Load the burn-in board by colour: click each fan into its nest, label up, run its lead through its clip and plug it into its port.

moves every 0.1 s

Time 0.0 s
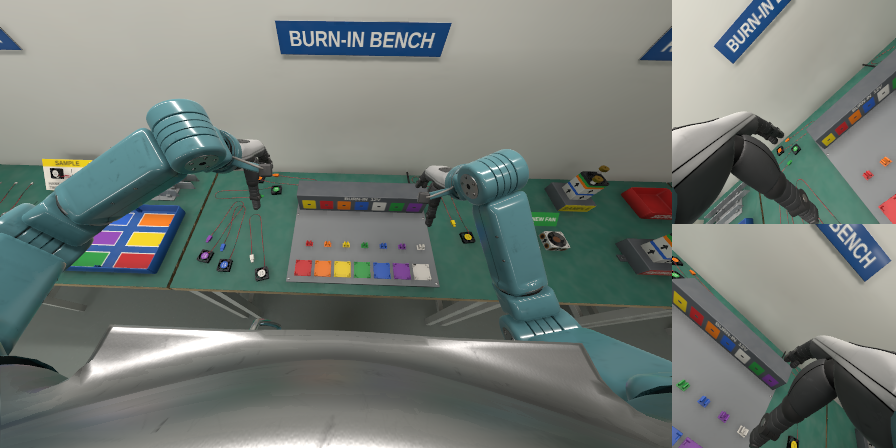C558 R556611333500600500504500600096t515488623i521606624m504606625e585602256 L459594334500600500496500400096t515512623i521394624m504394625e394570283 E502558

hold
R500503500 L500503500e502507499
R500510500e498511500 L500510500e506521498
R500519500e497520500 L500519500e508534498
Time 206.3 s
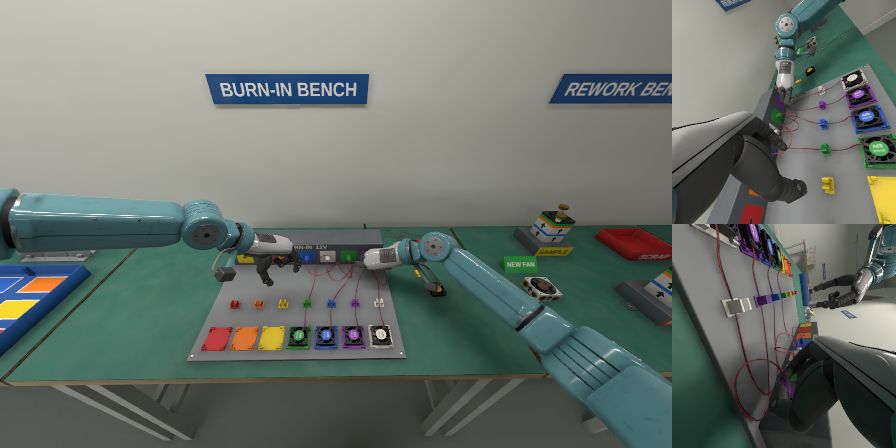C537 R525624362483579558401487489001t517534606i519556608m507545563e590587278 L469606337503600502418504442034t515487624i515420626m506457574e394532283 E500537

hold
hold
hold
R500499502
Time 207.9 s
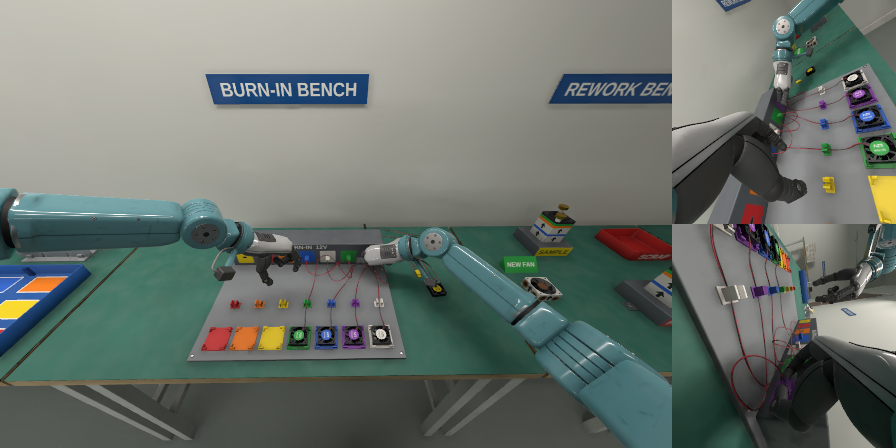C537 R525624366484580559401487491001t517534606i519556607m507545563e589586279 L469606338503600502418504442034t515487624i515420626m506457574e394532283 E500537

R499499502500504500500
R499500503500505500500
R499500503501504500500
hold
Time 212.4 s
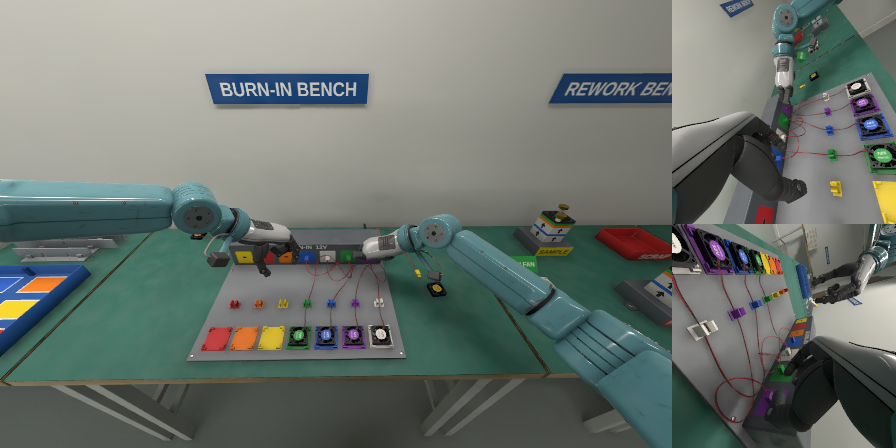C537 R525612359493587549400493499014t517527606i517568608m507543574e593581281 L469596338503600502418504442034t515487624i515420626m506457574e393529282 E500537

R499452488483500499500 L500480500
R500450489482499500500 L500481500e500488497
R500458491484499500500 L500484500e500490498
R500469493488499500500 L500488500
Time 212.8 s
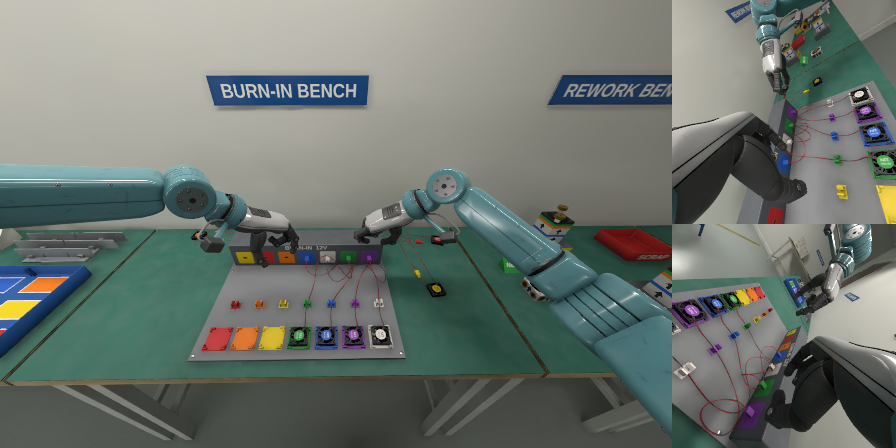C537 R525595354493596528400493499014t517527606i517568608m507543574e591570288 L469590338503600502418504442034t515487624i515420626m506457574e393525281 E500537

R499485496 L500495500
R500495499498500500500 L500498501
R500500500
hold
hold
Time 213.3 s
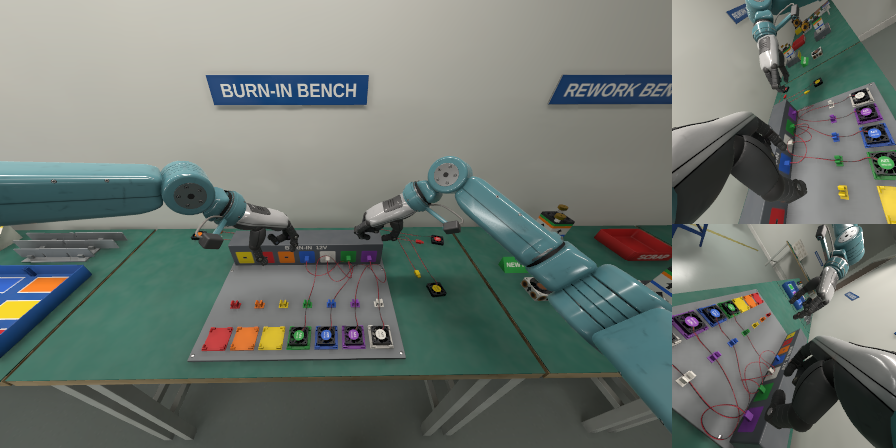C537 R525592353493597524400493500014t517527606i517568608m507543574e590567289 L469589338503600502418504442034t515487624i515420626m506457574e393525280 E500537

Rt500497504i499504505
Rt500488514i497515515
Rt500474517i498529516
Rt500468512i499531508
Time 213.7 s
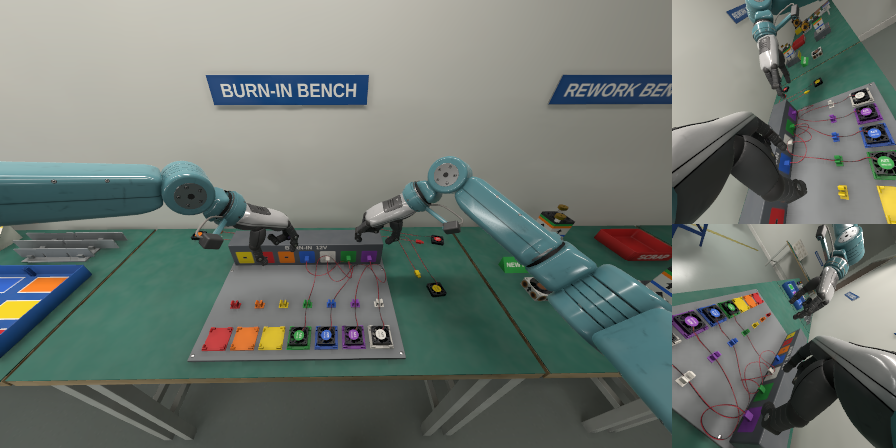C537 R525592353493597524400493500045t518508623i514592625m507543574e590567289 L469589338503600502418504442034t515487624i515420626m506457574e393525280 E500537

Rt500475504i501519501
Rt498487499i501508498
Rt498495498
Rt498498499
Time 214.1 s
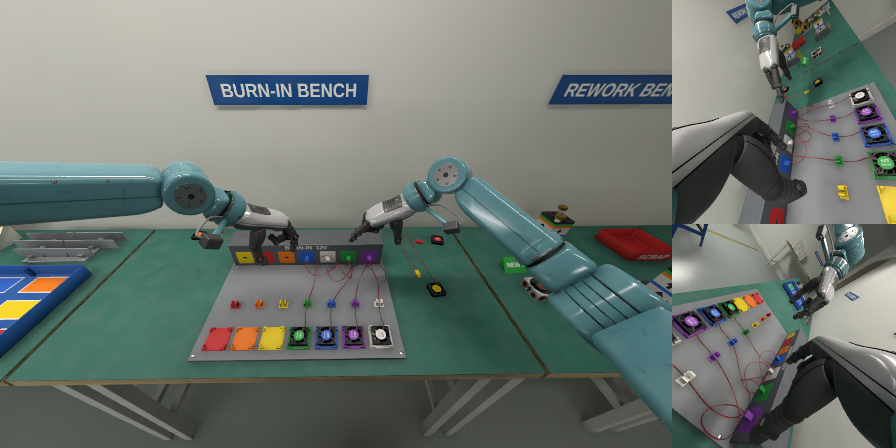C537 R525592353493597524400493500070t516489623i515605623m507543574e590567289 L469589338503600502418504442034t515487624i515420626m506457574e393525280 E500537

hold
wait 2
Lt500504501i500495501
Lt500512501i499486501
Lt500520500i500479499
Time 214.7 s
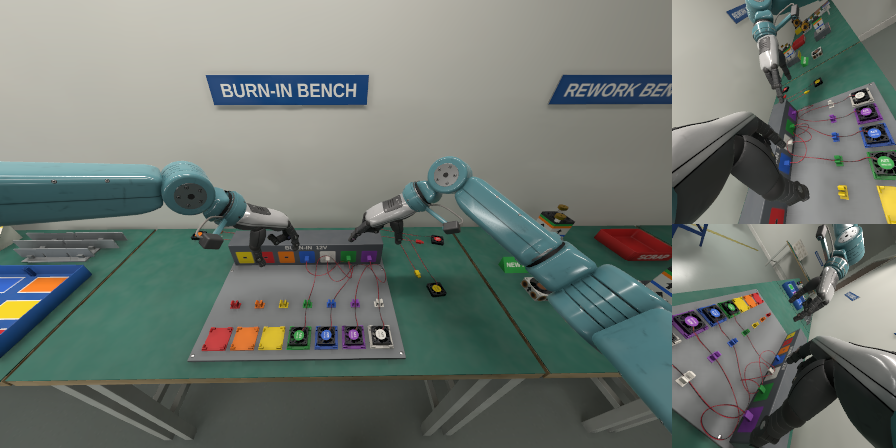C537 R525592353493597524400493500072t515488623i515606623m507543574e590567289 L469589338503600502418504442047t515495626i515409627m506457574e393525280 E500537

Lt500520498i500482497
hold
hold
hold
hold
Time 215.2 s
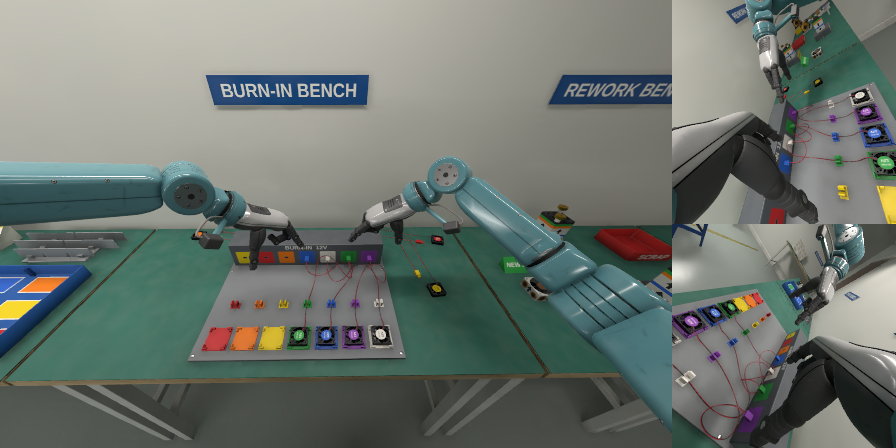C537 R525592353493597524400493500072t515488623i515606623m507543574e590567289 L469589338503600502418504442069t515511623i515397625m506457574e393525280 E500537

hold
hold
B502504500
B507514502
B514527503
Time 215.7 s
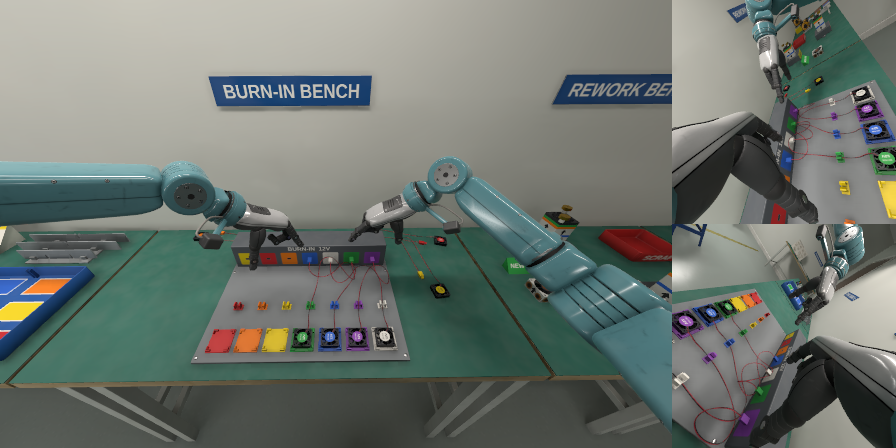C537 R525592353493597525400492499072t515488623i515606623m507543574e591567289 L468588338503600502418503442069t515511623i515397625m506457574e393525280 E500537

B519537504
B519539505
B516532504
B509518502
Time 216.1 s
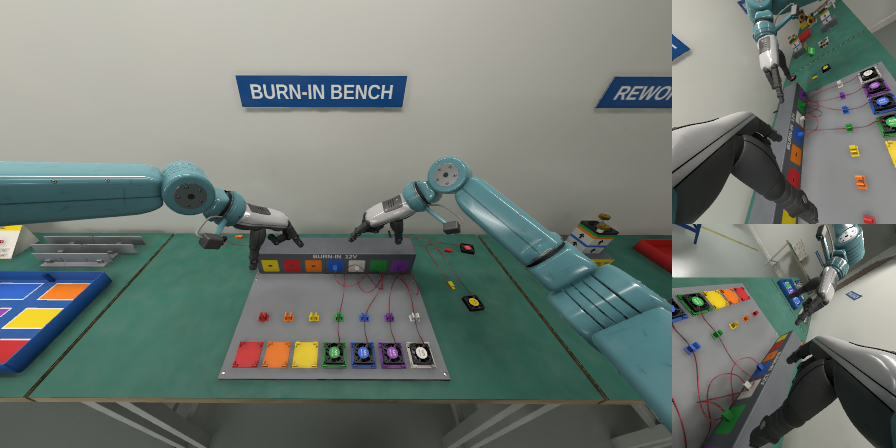C537 R525592353493597524400493500072t515488623i515606623m507543574e592567288 L469589338503600502418504442070t515511623i515397625m506457574e395525279 E500537

hold
hold
hold
hold
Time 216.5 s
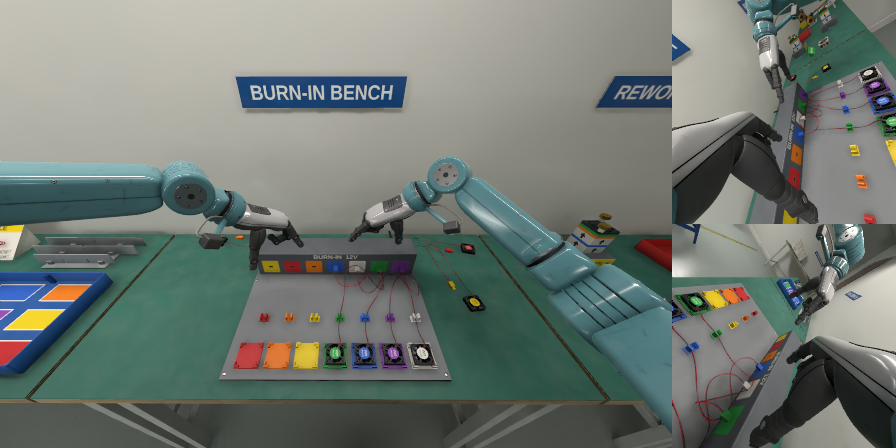C537 R525592353493597524400493500072t515488623i515606623m507543574e590567289 L469589338503600502418504442070t515511623i515397625m506457574e392525280 E500537

hold
hold
hold
hold
hold
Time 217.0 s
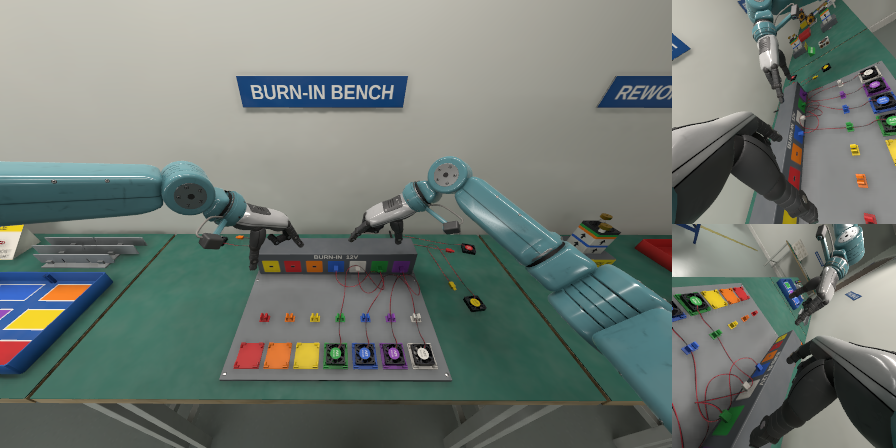C537 R525592353493597524400493500072t515488623i515606623m507543574e590567289 L469589338503600502418504442070t515511623i515397625m506457574e393525280 E500537

R506500498500503500500t500508502i500492502 L499500499498499499500t500494501i500502501
R513501496499506500500t500513501i500485502 L497500498496497497500t500489501i500508501
R523502494498510500500t500516501i500483501 L494501496493494495500t500486500i500512500
R530502492497514500500t500512500i500487500 L492501494491492493500t500488496i500511496
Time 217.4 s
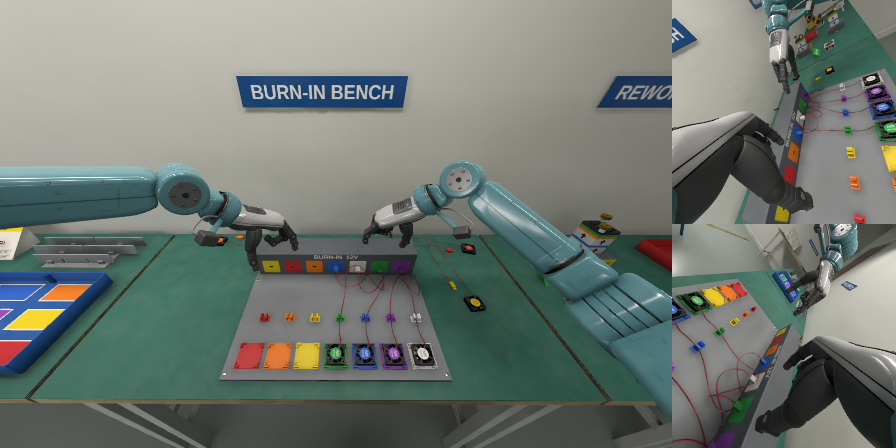C537 R532593351496597523401493511049t515503624i515589625m507543574e595568286 L467589336509599495422503437051t515498624i515409625m506457574e391526279 E500537

R535502491497517500500t500512500i500489500 L491500494489491492500t500489490i500510490
R537502490497518500500t500505500i500494500 L490500493489491491500t501488484i501511483
R538503490497518500500t500505500i500496500 L489501493489491490500t501491486i501510486
R538502490497518501500t500501500 L490501493489491489500t501489492i501510493
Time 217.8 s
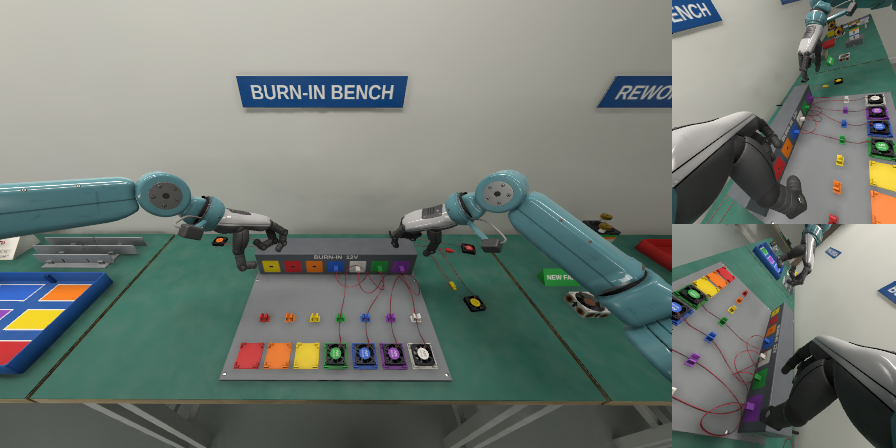C537 R548594347501598519407494537037t515511624i515581625m507543574e608569277 L463589333524595481432503427029t516484608i516423608m506457574e386530275 E500537

R537502490497517501500t500505500i500494500m500500499 L490502493490491489500t501490497i501510498
R537502490497517501500t500502500i500499500m500501500 L490502493490490489500t501495499i501505500
R537503490497517501500t500503500i500497500 L489502492491490489500i501504500
R538503490497518501500t500501500i500502500 L489501492491491489500i500502500
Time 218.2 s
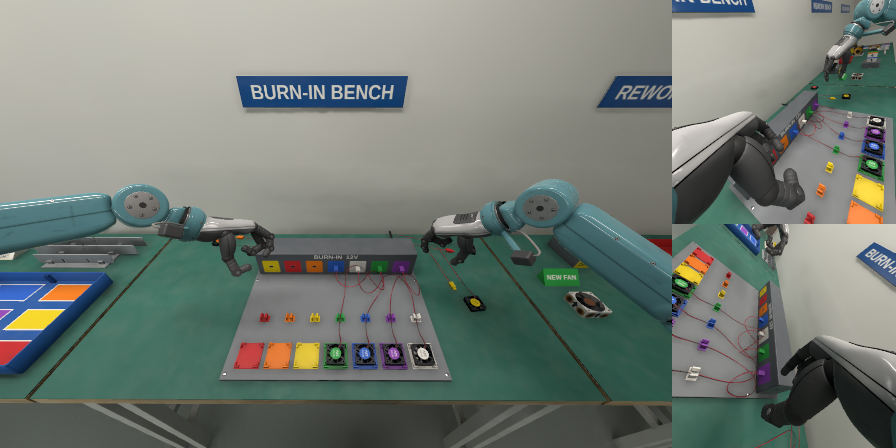C537 R564595342504599515420494559033t515514624i515578625m507544574e618568266 L460589329542587473444502417018t517477606i517431608m506457574e380535270 E500537

R538502490497518501500t501500500 L489502492492491488500t500499500
R538502490497518502500t500499500 L490502492492490487500t500498500
R538503490497517502500e519486473 L490502492492490487500i500503499m500500499
R537504490497517502500 L490502492493491487500t500498500i500501500m500500501
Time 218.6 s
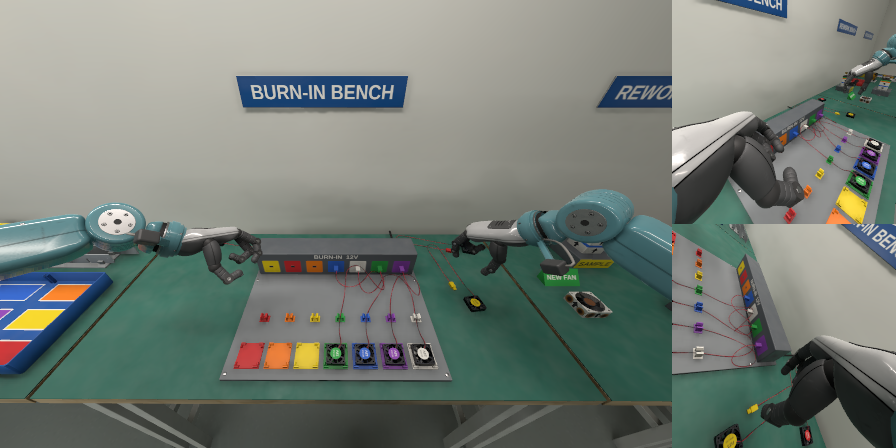C537 R580596338504599509438495579034t515513624i515580625m507544574e626564255 L456589326561573471456501410015t517475606i517433607m506457574e375541262 E500537

R531510492498518502500 L490502492494491488500i500501500m499500500
R524517493498518502500 L490502492494491488500i500499500m500500501
R517526495498517502500 L493501494496493491500t500499500
R511533498498517502500 L495502496497496494500
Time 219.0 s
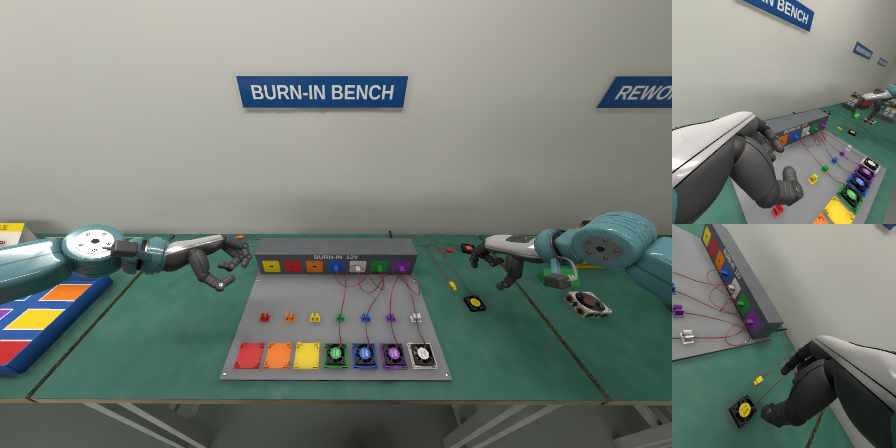C537 R590604335502600505461496592034t515513624i515580625m507544574e631561246 L453590323575561474467500406014t517474606i517433607m506457575e371545255 E500537

R507537499499517503500 L498501498499498497500
R505535499499515503500
R504526498499512502500
R503517499500508501500
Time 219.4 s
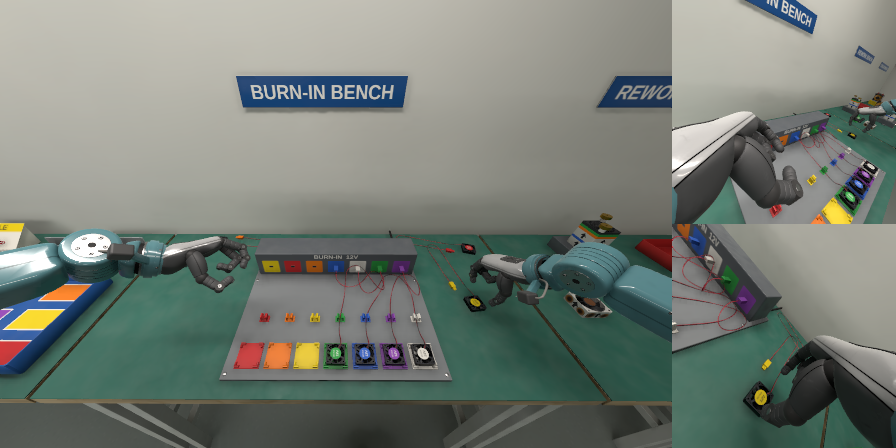C537 R592617334500600504481496598034t515513624i515580625m507544574e630565244 L453590323576560474468500405014t517474606i517433607m506457575e370546253 E500537

R501508500
R500503500500501500500
hold
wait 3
L501500500
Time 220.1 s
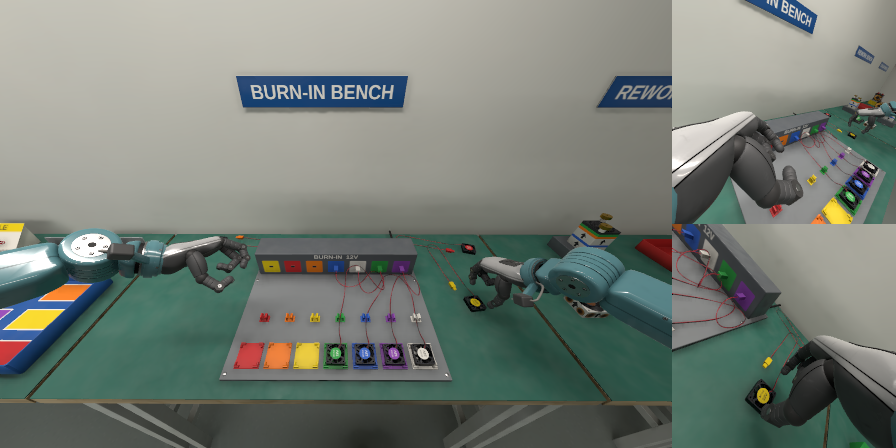C537 R592619334499600504483496598034t515513624i515580625m507544574e630566244 L453590323576560474468500405014t517474606i517433607m506457575e370546253 E500537

R501500500 L501500499
L501500499
hold
hold
R500504500500501500500
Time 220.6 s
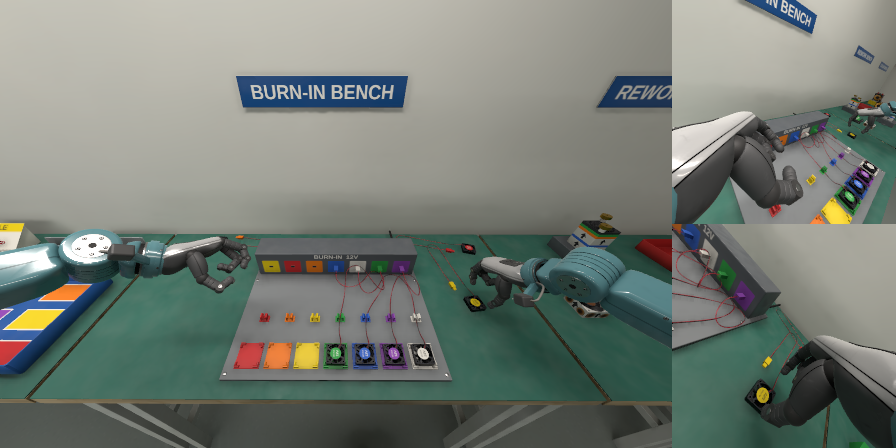C537 R592619334500600504483496598034t515513624i515580625m507544574e630566244 L453590323576560474468500405014t517474606i517433607m506457575e370546253 E500537

R500509500500502500500
R500515500500504500500
R500519500500504500500
R500519500500503500500
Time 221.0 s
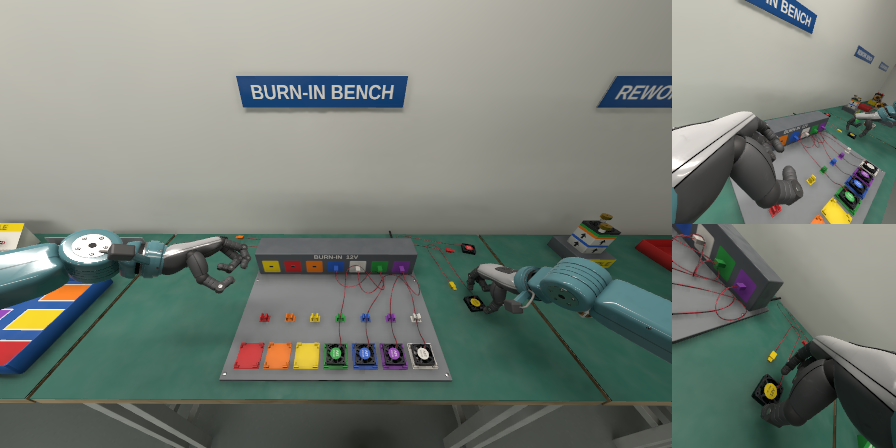C537 R592625334500600504488496599034t515513624i515580625m507544574e629568244 L453590323576560474468500405014t517474606i517433607m506457575e370546253 E500537

R500515500
R500511499
R500507500
hold
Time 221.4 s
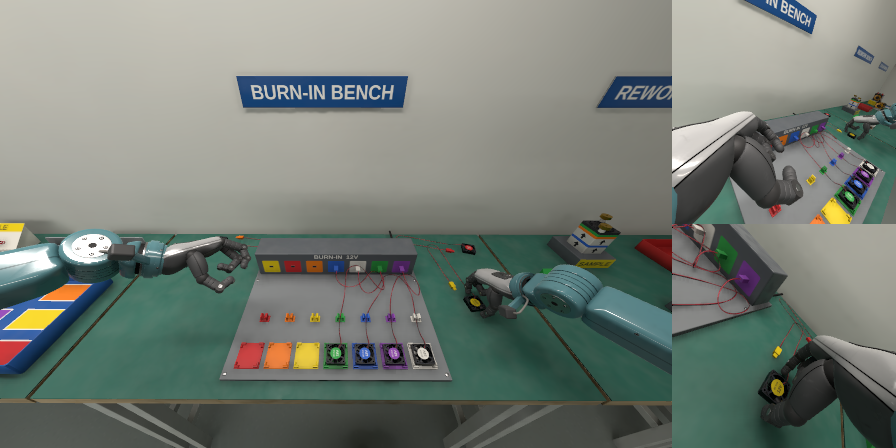C537 R592629335500600504488496599035t515512624i515580625m507544574e628571244 L453590323576560474468500405014t517474606i517433607m506457575e370546254 E500537

Rt500501500
hold
Rt500504500i500498500
Rt500505500i500495500
Rt500505500
Rt500505500i500496500
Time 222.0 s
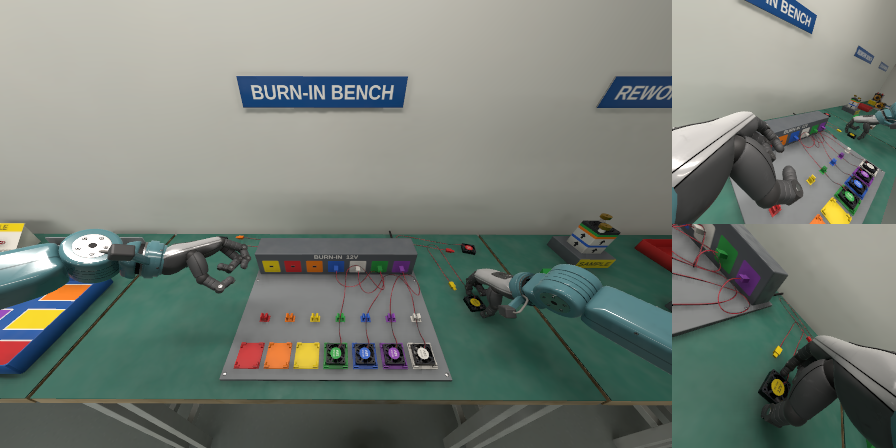C537 R592629334500600503488497599032t515513624i515576625m507544574e628571245 L453590323576560474468500405014t517474606i517433607m506457575e370546254 E500537

Ri500496500
Rt500505500i499496500
Rt500501500i499496500
Ri500496500
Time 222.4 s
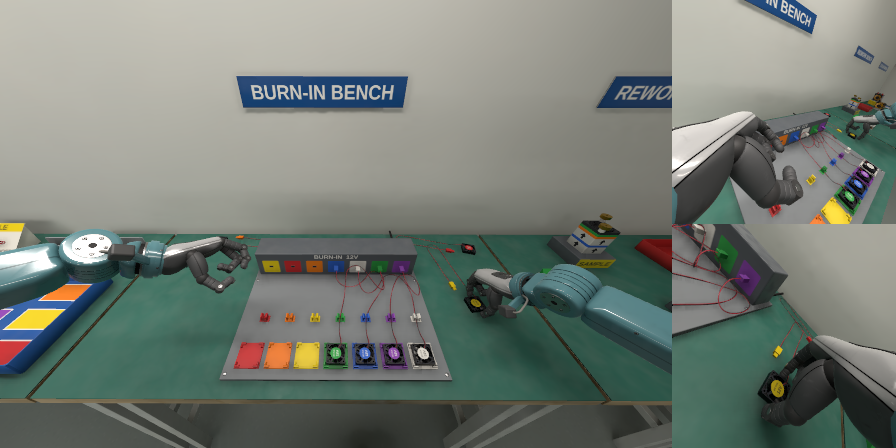C537 R592629334500600503488497599030t515513624i515571625m507544574e628571245 L453590323576560474468500405014t517474606i517433607m506457575e370546254 E500537

Ri500495500
Rt500501500i500495500
Ri500495500
Ri500495500
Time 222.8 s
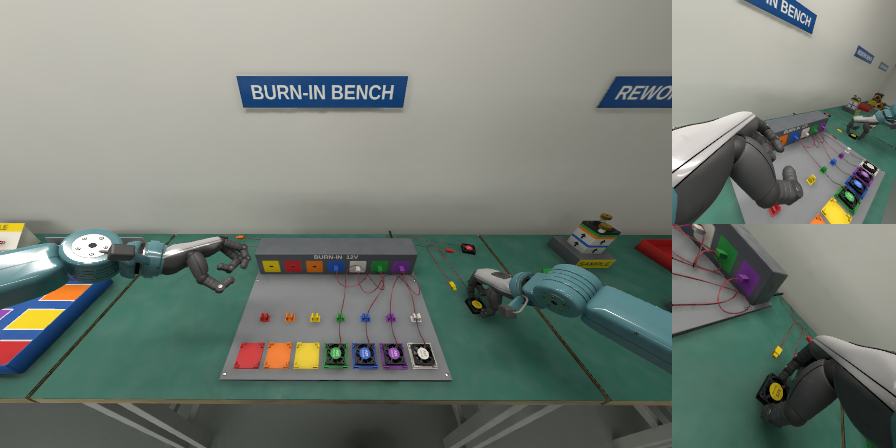C537 R592629334500600503488497599028t515513624i515566625m507544574e628571245 L453590323576560474468500405014t517474606i517433607m506457575e370546254 E500537

Rt500503500i500499500
Rt501507500i501496499
Rt501512499i502492498m500500497
Rt501513499i502490497
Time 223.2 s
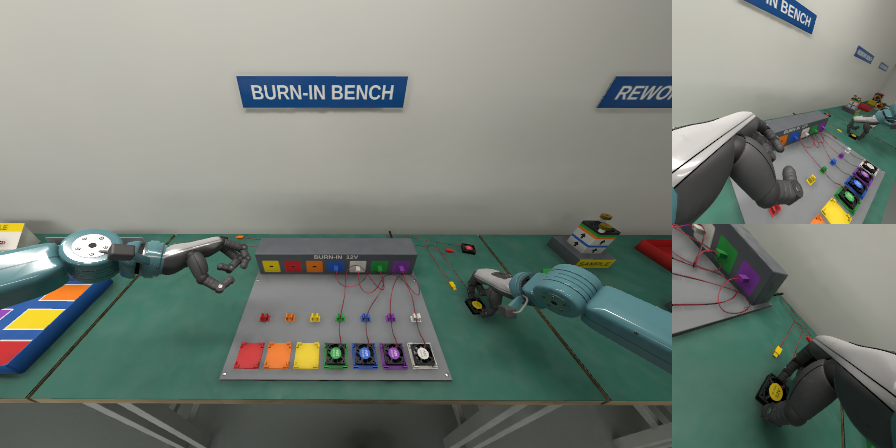C537 R592629334500600503488497599026t515513624i516564625m507544572e628571245 L453590323576560474468500405014t517474606i517433607m506457575e370546254 E500537

Rm500500497
R500501500t501514498i501491497m500500497
R500499500m500500497
R501492501m500500497
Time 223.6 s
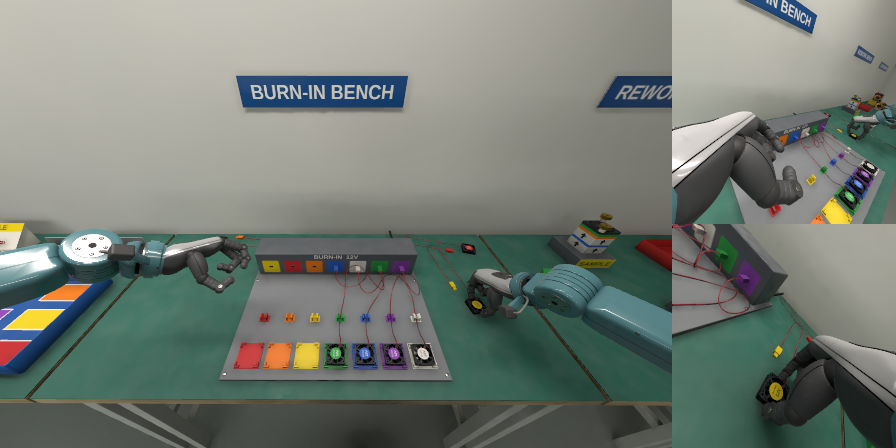C537 R592628334500600503488497599025t515515624i516565625m507544568e628571244 L453590323576560474468500405014t517474606i517433607m506457575e370546253 E500537

R500483502
R499473505501500500500t501512499i501489498m500500497
R498466511502499499500 L500500500500500499500
R496461519503498499500i501488497m500500497
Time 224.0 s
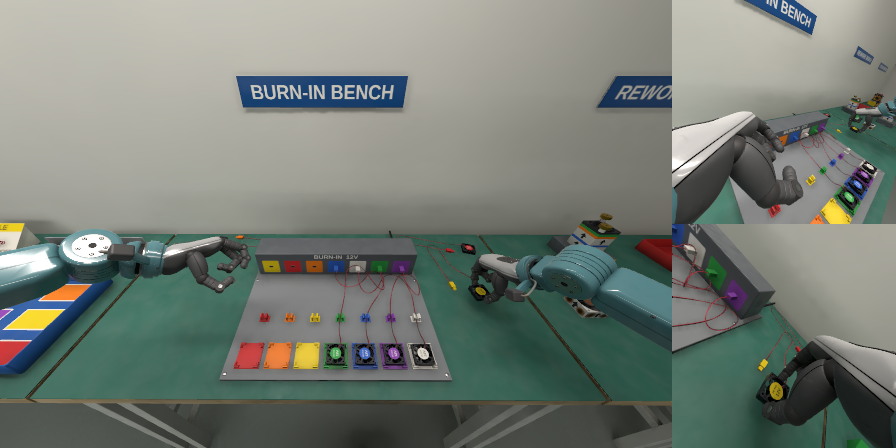C537 R592616338500600506487494599025t515515624i515565626m507544565e629568246 L453590323577559474468500405014t517474606i517433607m506457575e370546253 E500537

R494459526504497499500
R494458531505497499500
R493457534506497498500i502489497m500501499
R493457534507497498500
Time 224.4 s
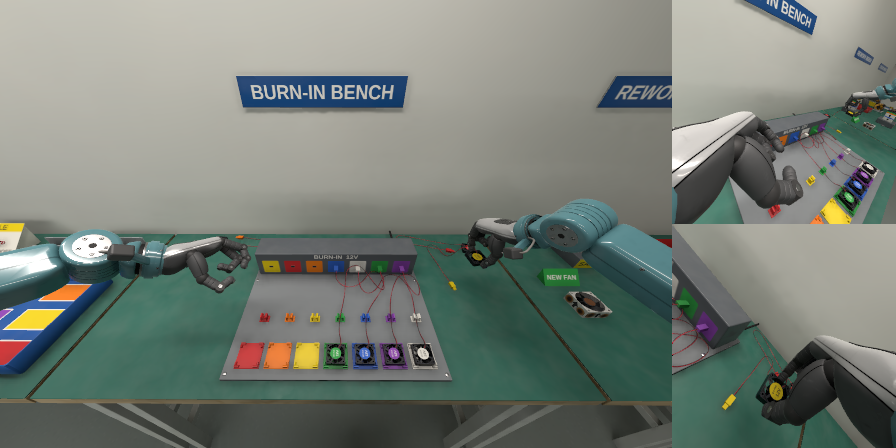C537 R589598351502599513483487598025t515515624i515565626m507545563e625568256 L453590323577559474468500405014t517474606i517433607m506457575e370546253 E500537

R493457534507497498500 L500500500499499500500
R494457534506497499500e484489530
R493457535506497499500e483486530 L499500500500500499500
R493457534507497499500
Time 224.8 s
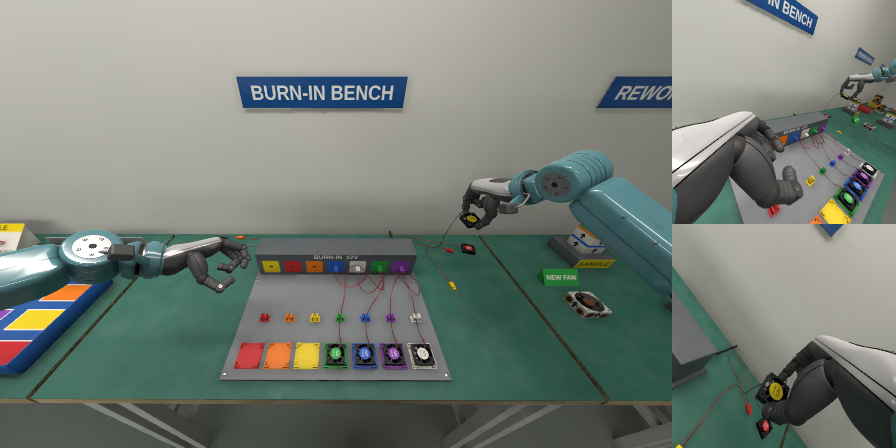C537 R586580367503597522478479595025t515515624i515565626m507545563e618564269 L453590323577558474468500405014t517474606i517433607m506457575e370546253 E500537

R493457533507498499500
R494455530507498499500
R495453526507497499500
R496451521506497499500
